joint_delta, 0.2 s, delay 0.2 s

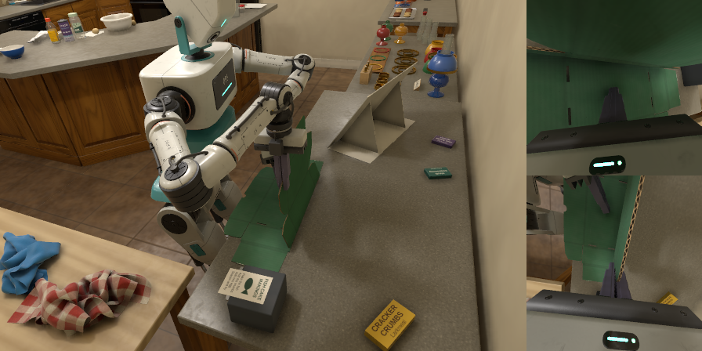R joints 85 60 -69 125 95 -104 -18, 366 -245 189, 4 0 -100, 99 -11 4, 2. L joints 80 17 -115 124 29 -56 131, 338 -89 18, 33 -52 -79, -7 -85 52, 0. Torso joints 351. Base. Camera 514 -996 781, -21 78 -59, 97 22 -7

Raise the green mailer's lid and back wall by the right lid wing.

R575377379177543481321540 L495494492486508499497501 T498 B500500500
